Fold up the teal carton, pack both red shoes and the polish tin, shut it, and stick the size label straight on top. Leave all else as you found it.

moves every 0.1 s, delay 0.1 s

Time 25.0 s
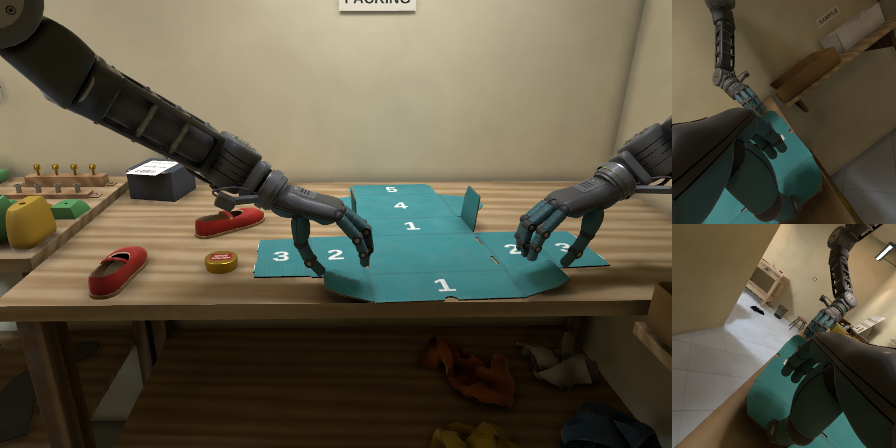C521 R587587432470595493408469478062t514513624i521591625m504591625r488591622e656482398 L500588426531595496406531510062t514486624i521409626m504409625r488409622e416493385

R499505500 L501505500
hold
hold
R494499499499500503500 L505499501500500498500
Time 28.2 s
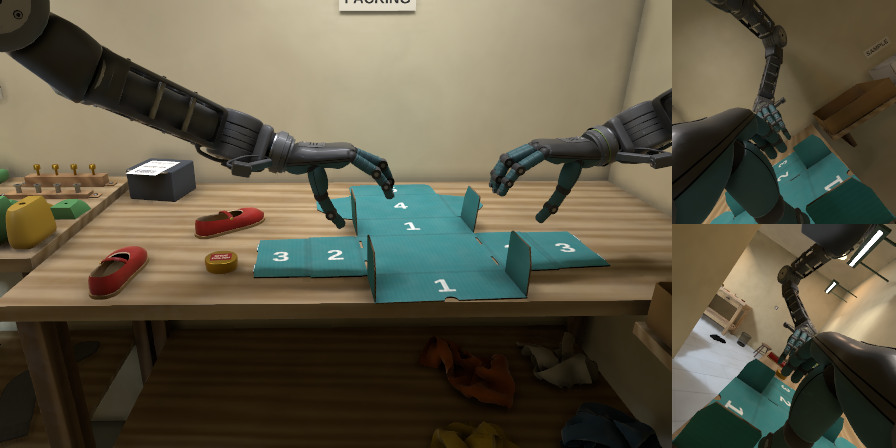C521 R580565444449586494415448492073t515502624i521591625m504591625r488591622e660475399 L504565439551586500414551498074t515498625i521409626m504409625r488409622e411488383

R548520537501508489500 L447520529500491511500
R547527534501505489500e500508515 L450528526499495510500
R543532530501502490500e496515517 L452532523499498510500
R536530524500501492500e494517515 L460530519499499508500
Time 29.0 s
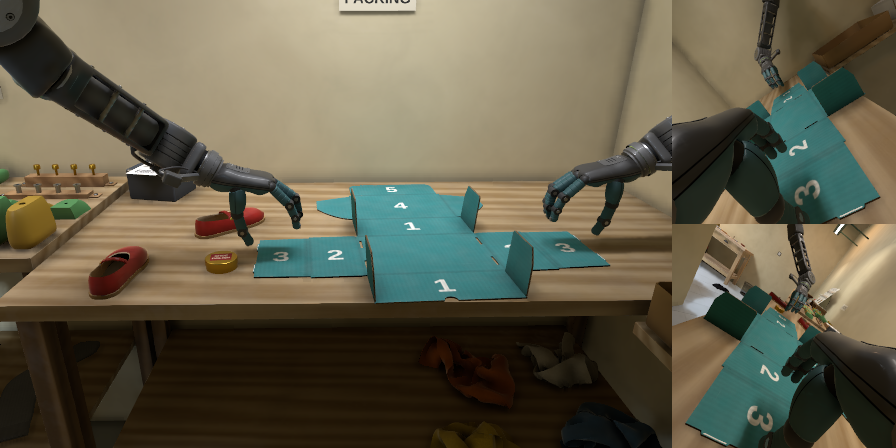C521 R611585466468595500405468500073t515503624i521591625m504591625r488591622e656486408 L471586457531595504406531487073t515497625i521409626m504409625r488409622e410491391

R498516499 L502516500
R499509500 L501509501
hold
hold
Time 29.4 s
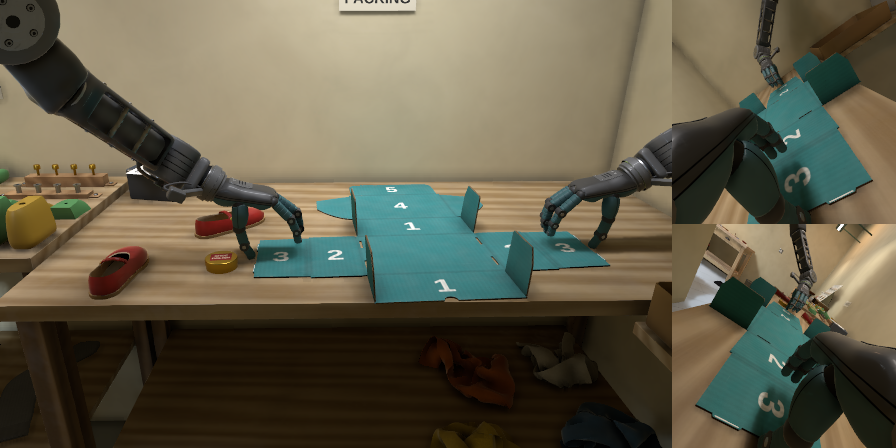C521 R610590466470595500405470501072t516504624i521591625m504591625r488591622e654488408 L471590457530595504405530487072t517496624i521409626m504409625r488409622e412493392

Lt497501500
R498503498t498498501
R495503497 L505504497t497502500e502502501
R491503496t497498500 L509503496t496502500
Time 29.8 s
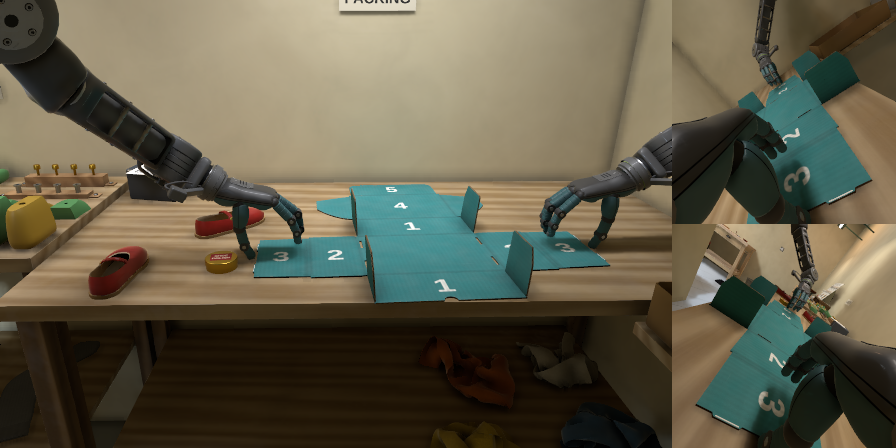C521 R610590466470596500404470501072t516503624i521591625m504591625r488591622e655488408 L471590457529596503405529487072t516497624i521409626m504409625r488409622e411493393

R487504496t497499500 L512503497
R486503496 L514503498t498497500
R489500497t498506501 L511500499t500493501
R493497497t499510501 L506497499t501491501
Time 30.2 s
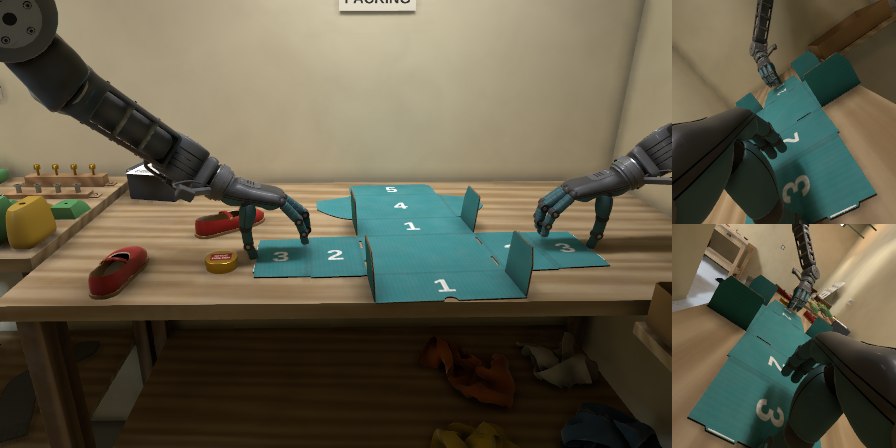C521 R606590466472596500404472501081t514495624i521591625m504591625r488591622e654488407 L475590456528596504405528487079t512504624i521409626m504409625r488409622e411493393

R495493498t500510501 L503493499t502492501
R496490499t501511501 L504489500t502490501
R495487500t502513501 L505487500t503489501
R494486499t502515501 L506486500t502487501
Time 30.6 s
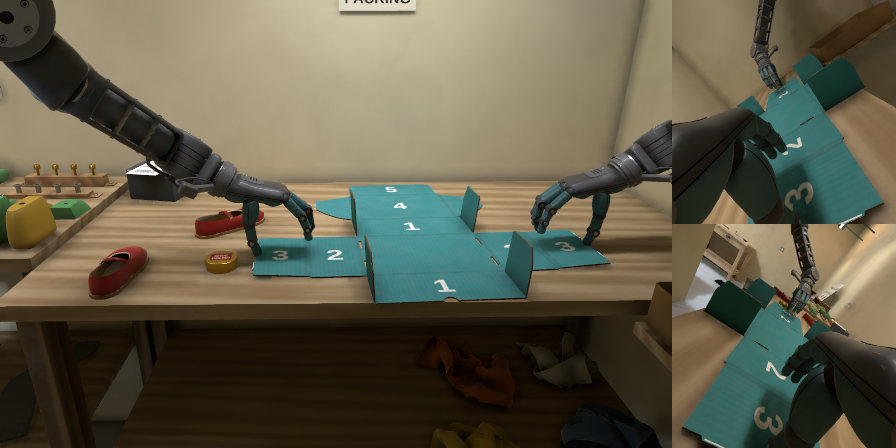C521 R605587465470596500404470500080t513495624i521591625m504591625r488591622e656485407 L476587456529596504405529487079t513503624i521409626m504409625r488409622e410492392

R492485499t502516501e507490501 L507485500t503486501
R491485498t503517501 L509484500500500498500t502485501
R488485498t503518501 L511484500t502483501
R486485498t503520501 L513484500t502482501
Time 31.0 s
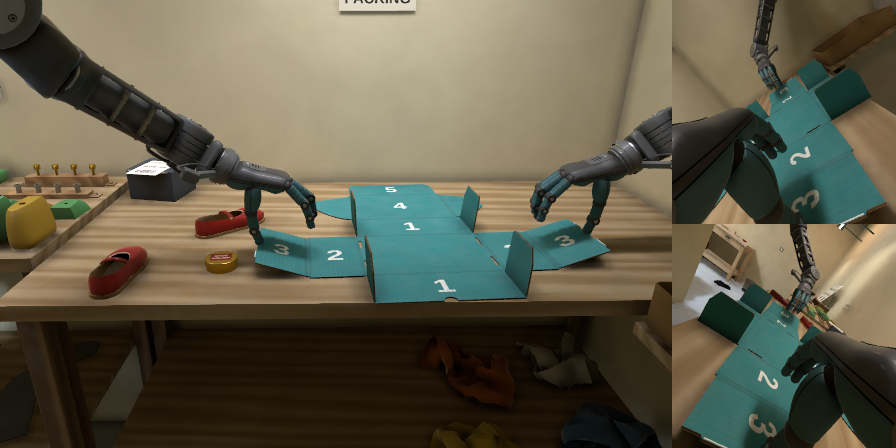C521 R604581465471596501404471501080t514496624i521591625m504591625r488591622e659480407 L478581457529596504405529487080t514504624i521409626m504409625r488409622e407489392

R481482497t503521501 L518482500t502480501
R481483497t503523500 L518482500t502479500
R502495498t502524500 L497494498t502477500
R526510500t502525500 L473510496t502476500
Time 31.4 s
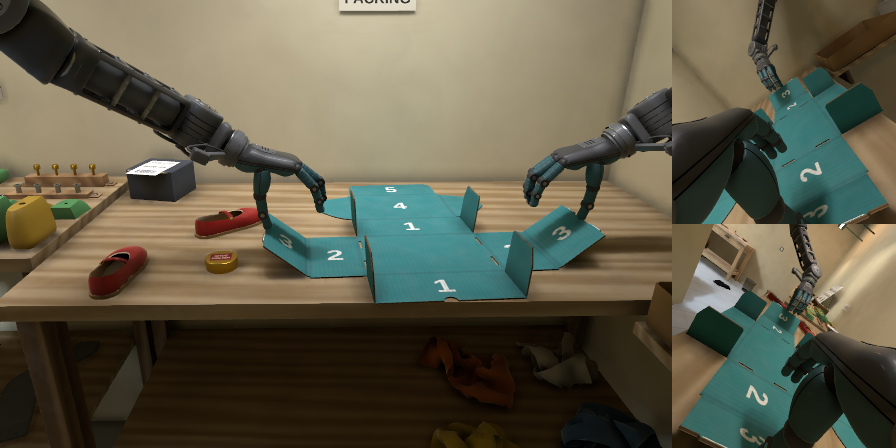C521 R600574465472596501404472500078t515498624i521591625m504591625r488591622e662476407 L482574457528596504405529487078t515502624i521409626m504409625r488409622e405486392

R534522500t502520499 L464522495
R530527501t500500501 L469527496t500502501
R516529502t499487501e487522506 L484530499t498513501
R502529501t498484500 L499529500t498514500
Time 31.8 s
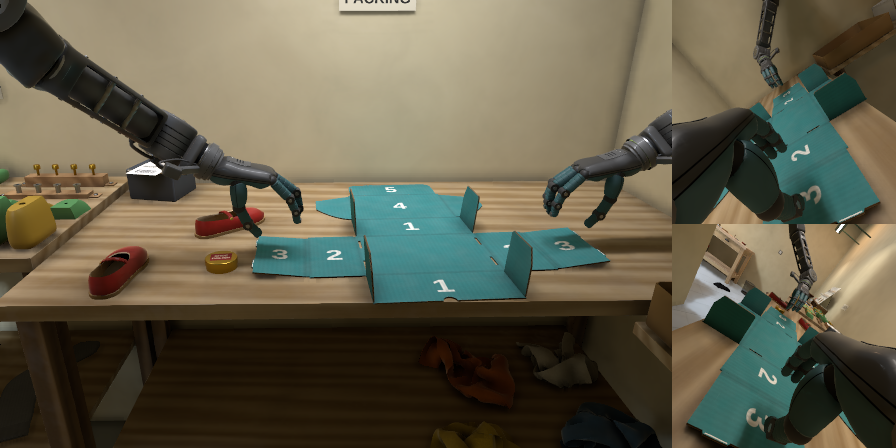C521 R612583465469595500405469500059t516517624i521591625m504591625r488591622e657484407 L469583456531595504406531487061t516485625i521409626m504409625r488409622e408489391

R492519500 L509519501
R487508498 L514508501t500504500
R485501498t500498500 L515502501t500502500
R485500498 L515500501
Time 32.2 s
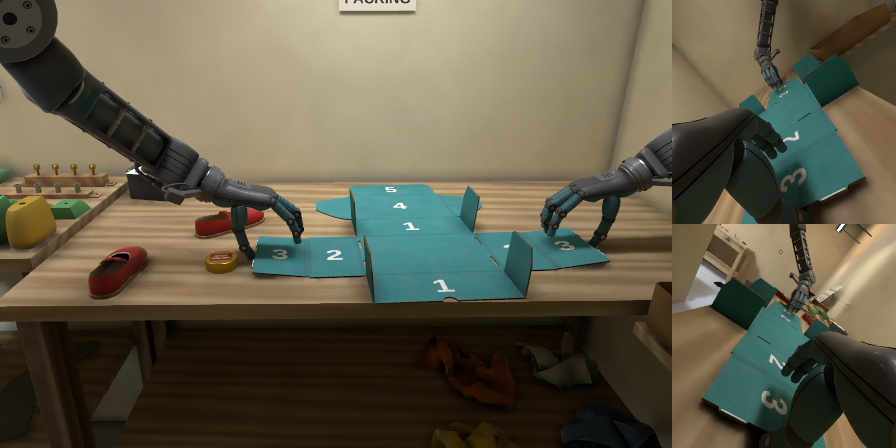C521 R609590465469595500405469500074t515501624i521591625m504591625r488591622e654488408 L473590456531595504406531487075t515500624i521409626m504409625r488409622e412493392

R489501498 L511501500
R492501498t500508501 Lt500490501
Rt500511501 Lt500487501
Rt500513501 Lt500485501
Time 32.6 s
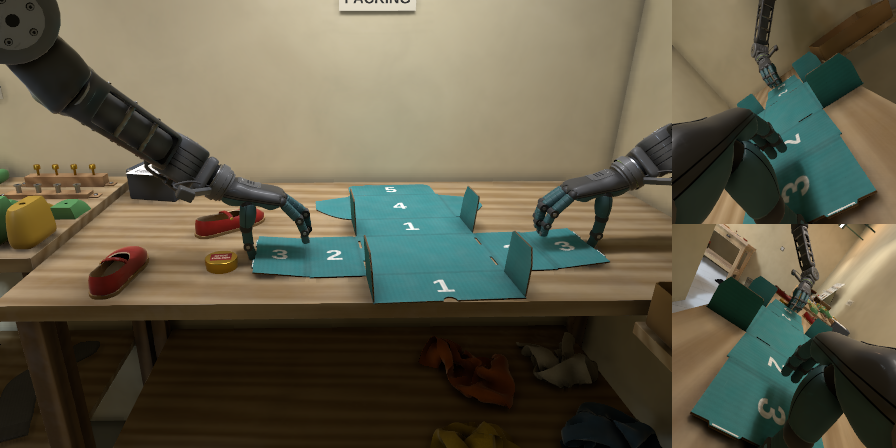C521 R607590465471596500404471500082t515494623i521591625m504591625r488591622e654488408 L475590456529596504405529487083t515507623i521409626m504409625r488409622e412493392

Rt500515501 Lt500483501
Rt500517501 L506501499t500482501
R499499499t500519501 L504500499t500480501
R508495499t500520501 L498498498t500479500
R512496499t501520500 L493496498t500478500
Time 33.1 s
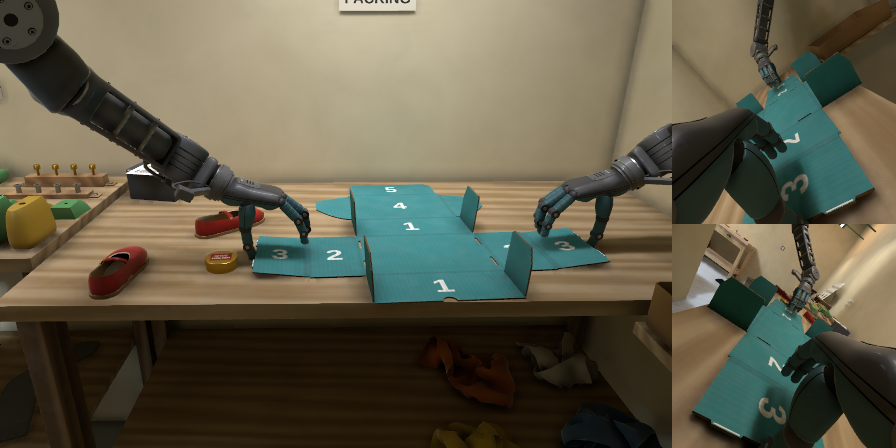C521 R608589465470595500405470500073t514503624i521591625m504591625r488591622e655487407 L474590456529596504405530487072t515496624i521409626m504409625r488409622e412493392

R507505500t501514500 L488495498t501486499e493493500
R500510500t501507500 L489499499t501494500
Rt501501500 L495506500t500503501
Rt500497500 L502510500t500511501
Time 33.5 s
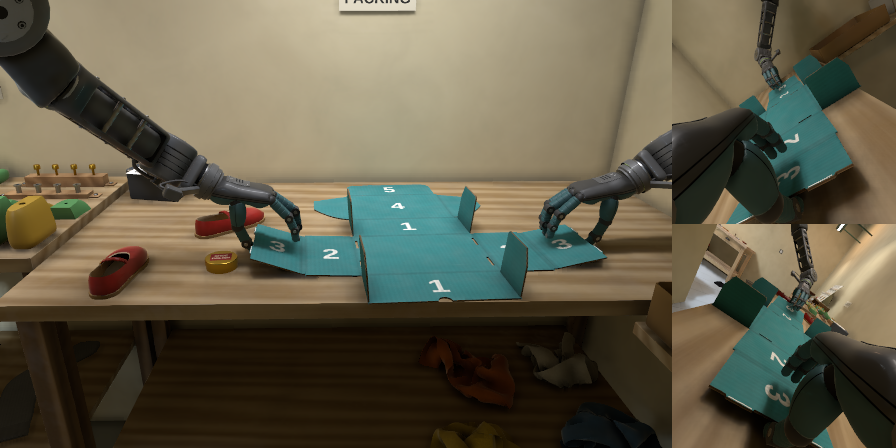C521 R609591465469595500405469500060t516516624i521591625m504591625r488591622e654488408 L470590456531595504406531487060t515484624i521409626m504409625r488409622e410492392

Rt500494500 Lt500512501
Rt500491501 Lt500510500
Rt500489501 L499503499t499511500
Rt499487500 Lt499513499
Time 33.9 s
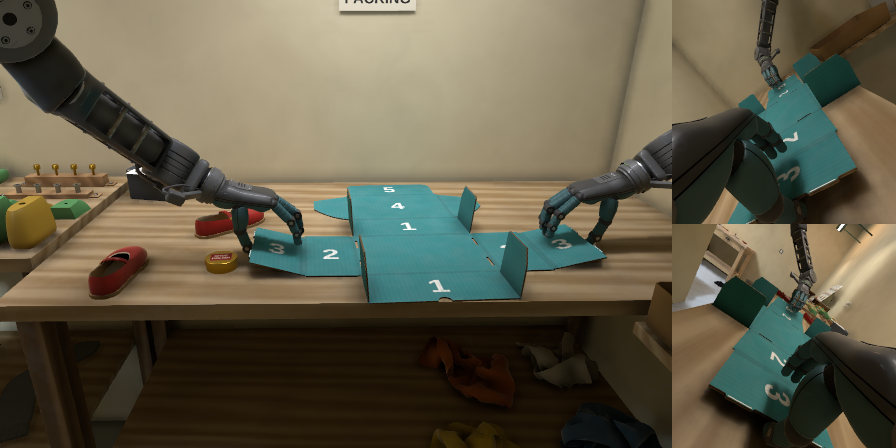C521 R609591465469595500405469500061t516515625i521591625m504591625r488591622e654489408 L471591456531595504406531487064t516488625i521409626m504409625r488409622e411493392

R501502499t499485500 Lt499514499
Rt499484499 Lt499516499
Rt499483499 Lt499517499
Rt499483498 Lt498518499
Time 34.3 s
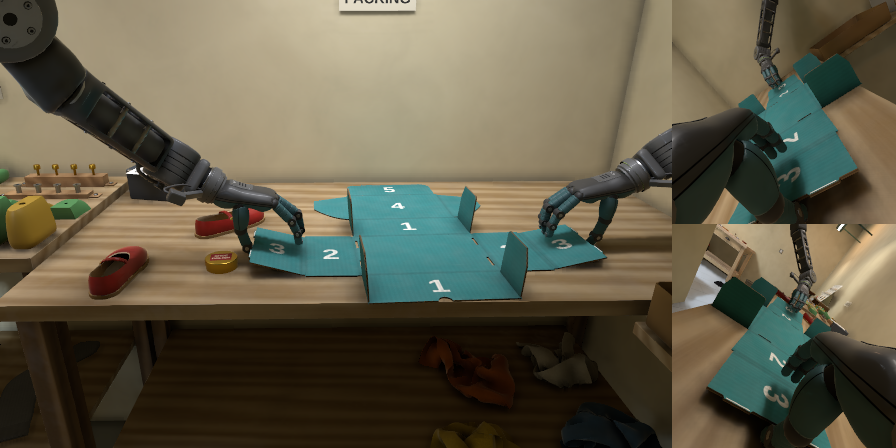C521 R609590465469595500405469500067t516509625i521591625m504591625r488591622e654488408 L472590456531595504406531487067t516491625i521409626m504409625r488409622e411493392

R497503497t498483498 L498503499t498517498
R490502496t498484498 L500503499500501500500t498517498
R486502495t499486498 L503503500t498515497
R485503496 L507504500
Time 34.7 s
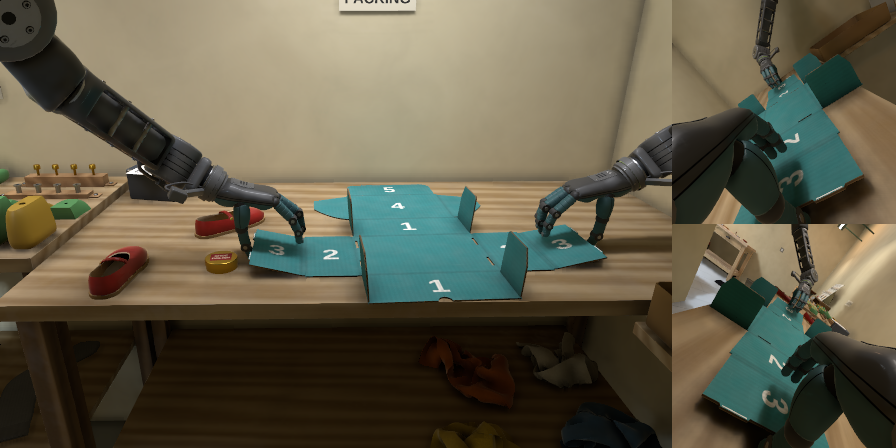C521 R606590465470595500405470500081t513495623i521591625m504591625r488591622e654488407 L473590456530595503405530488077t516501625i521409626m504409625r488409622e411493393

R489501497t501497500 L507502499
R493497497t501503501 L504498499t497504499
R496493498t502507501e504495500 L501494499t498499500
R497490500t502508501e506492501 L502490500t499495501
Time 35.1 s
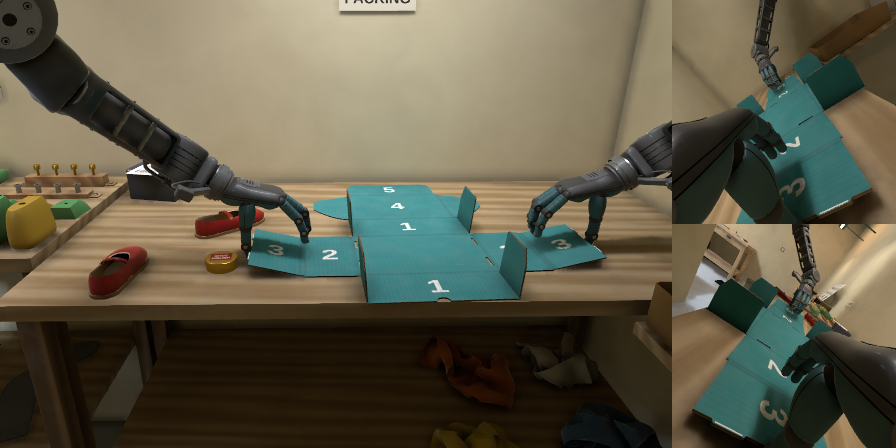C521 R603588464470595500405470500083t514492623i521591625m504591625r488591622e655487407 L474589456530595503405530488085t513509622i521409626m504409625r488409622e411493393

R498489500t501509501 L503488500t500493501
R496488500t501509501 L504487500t501492501
R495487500t500508501 L505486500t501492500
R495485500 L506486501t501492500
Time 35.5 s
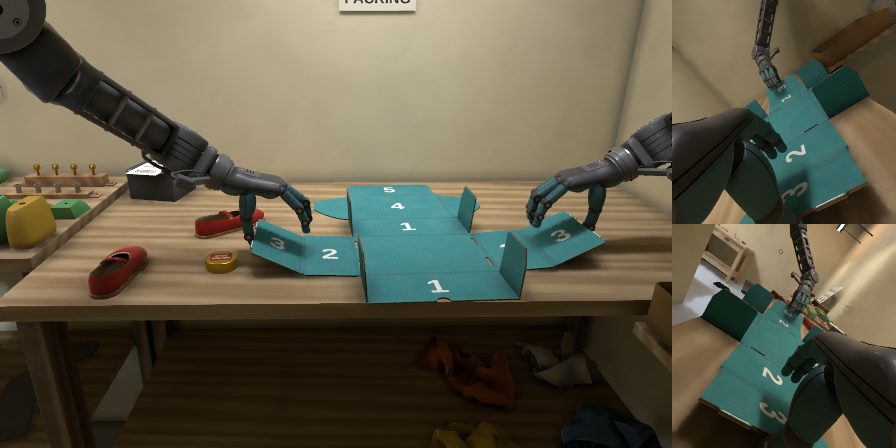C521 R602583464469595500405469500075t516500624i521591625m504591625r488591622e657483406 L476583456530595504406531488077t514501623i521409626m504409625r488409622e408490392

R493485499t500506500 L507486500t501494500
R491486499 L509486500
R485483499 L515482501t501497501
R478478499t500503501 L522478502
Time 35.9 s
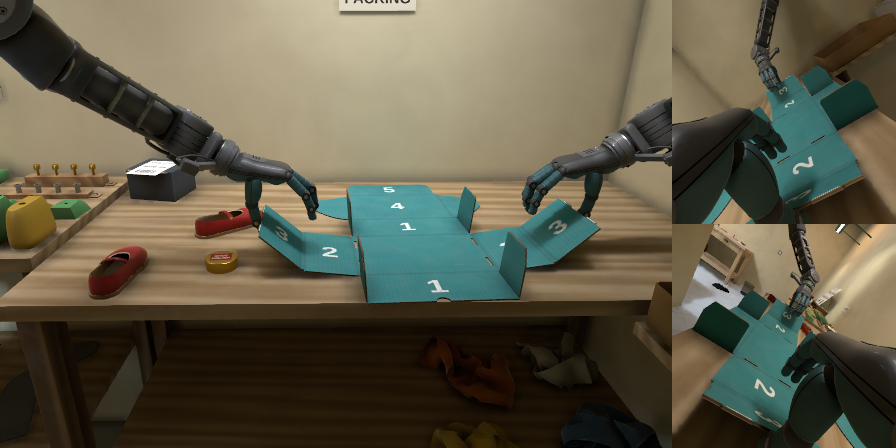C521 R598577464469595500405469500072t515504624i521591625m504591625r488591622e660479406 L480577457530595504406530488073t515497624i521409626m504409625r488409622e406487392

R497488500 L503488500t501497501
R530507503 L470507498
R544522503t499503500e496508500 L456522496
R538527502e492515503 L462528497
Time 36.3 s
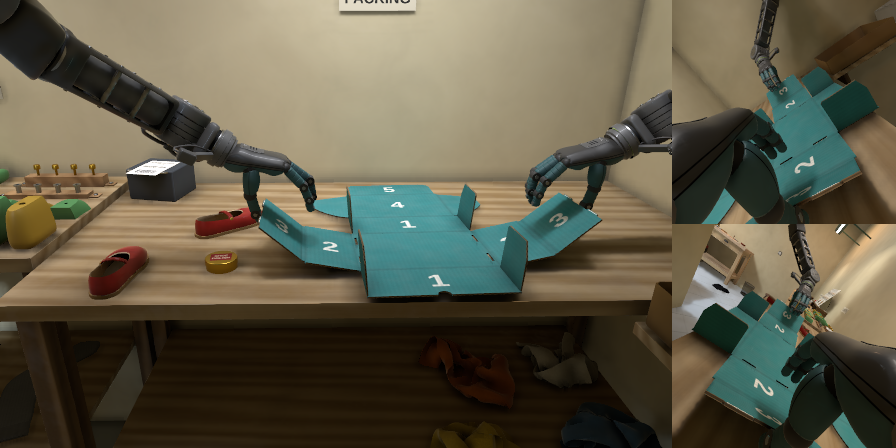C521 R605577464469595500405469500070t515506625i521591625m504591625r488591622e661478406 L472578456531595504406531488071t515495624i521409626m504409625r488409622e405485391

R522530502t499500500e488521504 L479530499t500499500
R506531500t500497500 L494531500t500502500
R493523499 L506523500
R487511499t500497500 L513511501t500503500
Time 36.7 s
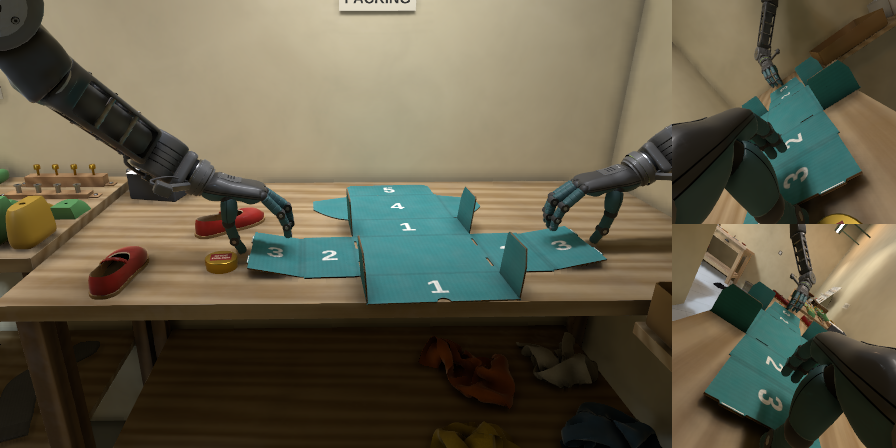C521 R609589464469595500405469500071t515504625i521591625m504591625r488591622e655487407 L468589456531595504406531488071t515496624i521409626m504409625r488409622e410492392

R485503499 L516503501
R485500499 L516500501
R489500499 L511500500t500499500
Rt501502500
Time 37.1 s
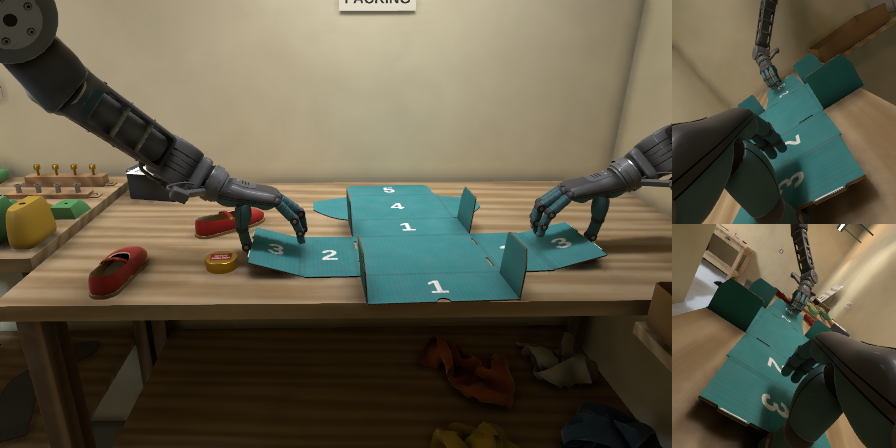C521 R604590464469595500405469500076t514500624i521591625m504591625r488591622e654488407 L474590456530595504406531488076t515500624i521409626m504409625r488409622e412493392

L502500500t500496501
Rt501505500
Rt501506501 Lt500494501
R497495499500501503500 L503496500501500497500
R494489497500501507500t501506501 L505489500501500493500t500492501
